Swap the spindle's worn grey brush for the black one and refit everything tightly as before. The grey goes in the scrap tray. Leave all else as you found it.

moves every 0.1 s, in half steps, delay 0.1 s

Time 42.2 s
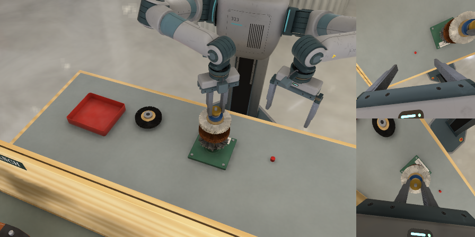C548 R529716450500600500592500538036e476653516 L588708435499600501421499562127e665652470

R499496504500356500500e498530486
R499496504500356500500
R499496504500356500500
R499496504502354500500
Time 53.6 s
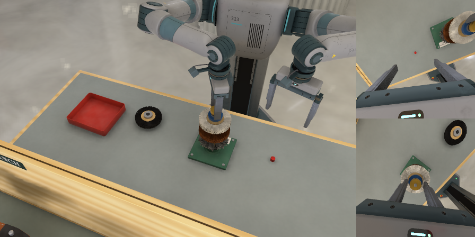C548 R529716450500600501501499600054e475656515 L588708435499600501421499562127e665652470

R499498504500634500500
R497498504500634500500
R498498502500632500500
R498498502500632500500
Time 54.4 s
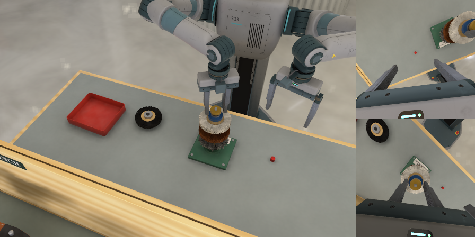C548 R529716450500600500600500505054e478647518 L588708435499600501421499562127e665652470

R500498502500578502500
hold
R497498504500512500500
hold
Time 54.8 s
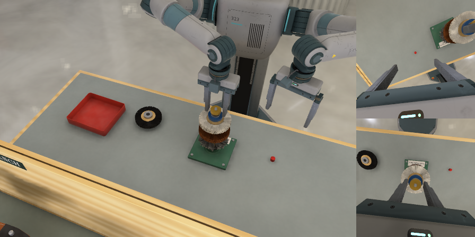C548 R529716450500600500589501455054e480644519 L588708435499600501421499562127e665652470

hold
R499498504498500500460
R500498502498500500460
R500498502500500500460
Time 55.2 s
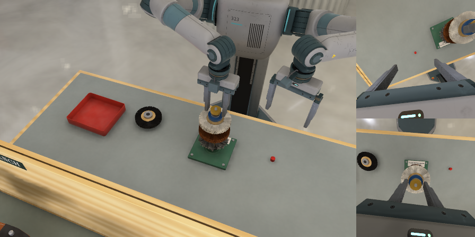C548 R529716450500600500589500453043e480644519 L588708435499600501421499562127e665652470

R498498502500500500490
R498498502500498500490
R498494502500486500490
R498490502500470500500
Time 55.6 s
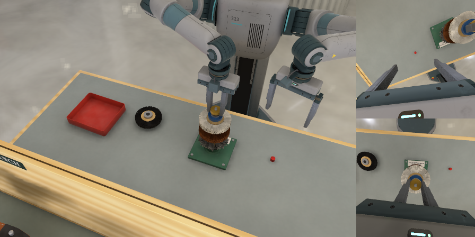C548 R529716450500600500589500454036e480644519 L588708435499600501421499562127e665652470

R498488502500438500500
R498488502500406500500
R500488502500382500500
R500488502500370498500
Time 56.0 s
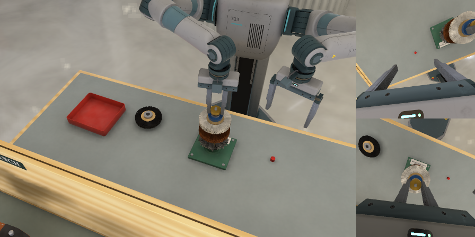C548 R529716450500600500599500489036e478646518 L588708435499600501421499562127e665652470

R500488502500368498500e494530487
R500488502500366498500
R500488502500366498500 L499498504
R500488502500366498500
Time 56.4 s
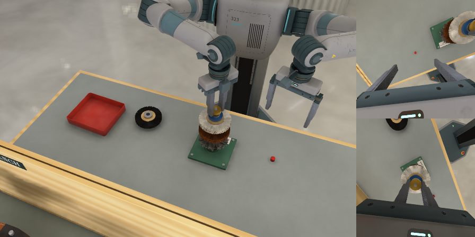C548 R529716450500600500580500560036e476651517 L588708435499600501421499562127e665652470

R500488502500368498500
R500488502500368498500
R499488504500368498500e498526488
R499488504500366498500e499522490
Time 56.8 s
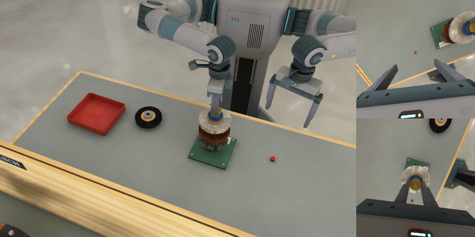C548 R529716450499600500518500598036e475656515 L587708435499600501421499562127e665652470

R499488504500366498500
R499490504500368498500
R499490504500368498500
R499490504500368500500
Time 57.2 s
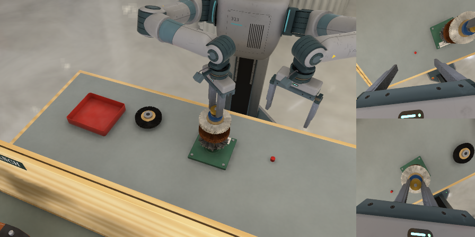C548 R529716449500600500445500584036e473660514 L588708435499600501421499562127e665652470

R499490504500368500500
R499490504500368500500
R499490504500368500500e505518491
R499490504500370500500e508516489
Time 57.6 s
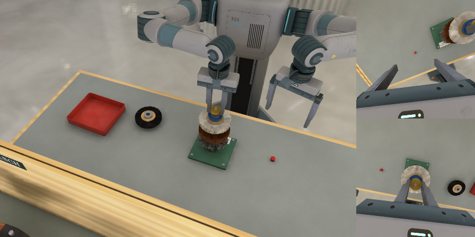C548 R529716449500600500403500523036e473664512 L588708435499600501421499562127e665652470

R499490504500400500500e507512491
R499492504502442500500e507506495
hold
hold
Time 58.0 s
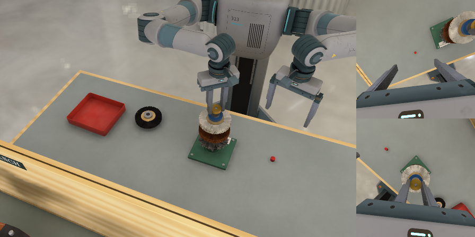C548 R529715450500600500404500472036e473666511 L588708435499600501421499562127e665652470

R499500504500498500500
hold
hold
R499476504
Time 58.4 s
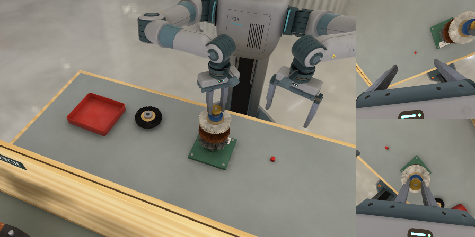C548 R529715450500600500405500470036e473666511 L588708435499600501421499562127e665652470

R497454504
R489436505500502500500
R473438504500504500500
R437456505500508500500e478464527
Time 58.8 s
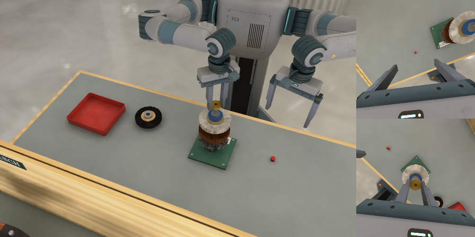C548 R529708450500600500404500470036e474663512 L588708435499600501421499562127e665652470

R400476508500512500500e450474540 L494498503
R371494511498514500500e431488545 L468494510
R363506512498516500500e423512546 L437492520
R367528510500516500500e428526541 L403488527
